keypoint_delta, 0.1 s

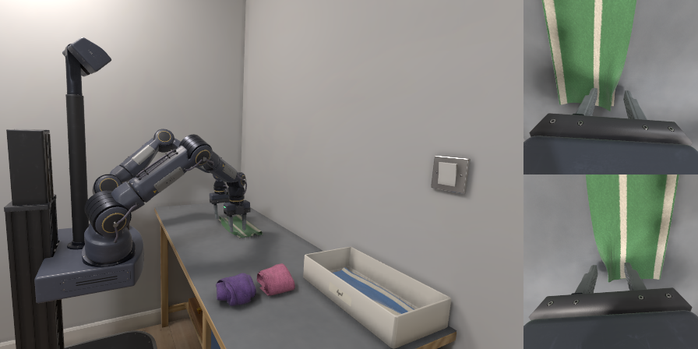R -91 438 1306, 6 100 3, 90 -7 43, 49. L -187 438 1502, 7 100 4, -90 8 -44, 49. Base. Camera 1231, 1 14 99, 100 -4 0

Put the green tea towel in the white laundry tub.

R500507509500500500500499500 L506506493 B500500500
